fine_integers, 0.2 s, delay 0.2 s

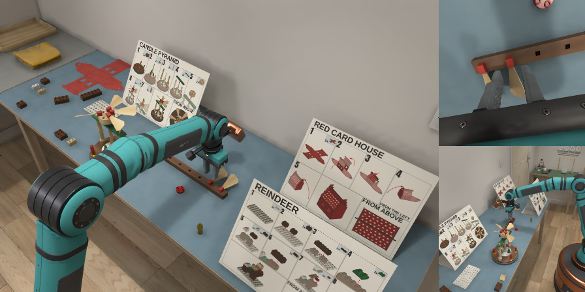R 797 -127 74, 0 1 -100, 29 96 1, 30. Base. Camera -66 -524 1081, 68 29 -68, 40 -91 1
79694,-12700,7418,-4663,-31042,-111,2960,0,0,0

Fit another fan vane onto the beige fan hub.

79618,-13073,6366,-4617,-31077,-49,2960,2,1,-1
